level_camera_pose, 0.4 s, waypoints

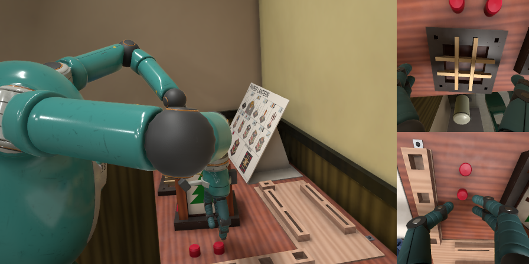R 10 443 755, -1 100 0, -23 -1 97, 34, tips 0 -26 145, 12 25 147, -12 25 147. L -92 449 1155, 0 100 3, -2 3 -100, 126, tips 0 93 133, 12 -92 135, -12 -92 135. Base. Camera 506, -2 27 96, 100 9 0
R502611439499600500477499597034t500500500i500500500m500500500 L477612539500600503498503400126t500500500i500500500m500500500 B500500500

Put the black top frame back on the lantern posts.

L477622539t500495504i500505504m500505504
